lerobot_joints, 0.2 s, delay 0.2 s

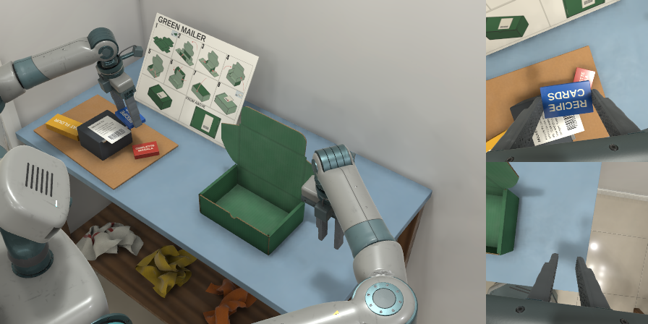R joints 102 32 -93 96 94 -88 52, 657 -147 164, 14 2 -99, 20 -98 1, 32. L joints 87 78 -75 97 87 -92 17, 559 579 137, 17 1 -99, -2 -100 -1, 84. Torso joints 570. Base. Camera -82 -721 1237, 47 57 -67, 77 -64 0
{"right_j1.pos": 101.9, "right_j2.pos": 32.4, "right_j3.pos": -92.8, "right_j4.pos": 96.3, "right_j5.pos": 93.8, "right_j6.pos": -87.8, "right_j7.pos": 52.4, "right_grip.pos": 25, "left_j1.pos": 86.8, "left_j2.pos": 78.2, "left_j3.pos": -75.2, "left_j4.pos": 97.3, "left_j5.pos": 87.2, "left_j6.pos": -92.5, "left_j7.pos": 17.3, "left_grip.pos": 66, "t1.pos": 569.8, "forward.pos": 0.0, "left.pos": 0.0, "turn_left.pos": 0.0}

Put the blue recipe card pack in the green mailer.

{"right_j1.pos": 101.8, "right_j2.pos": 32.4, "right_j3.pos": -92.4, "right_j4.pos": 96.3, "right_j5.pos": 93.7, "right_j6.pos": -88.1, "right_j7.pos": 52.4, "right_grip.pos": 25, "left_j1.pos": 88.7, "left_j2.pos": 69.4, "left_j3.pos": -77.7, "left_j4.pos": 110.1, "left_j5.pos": 85.9, "left_j6.pos": -93.1, "left_j7.pos": 45.6, "left_grip.pos": 64, "t1.pos": 568.7, "forward.pos": -0.1, "left.pos": -0.1, "turn_left.pos": 0.0}
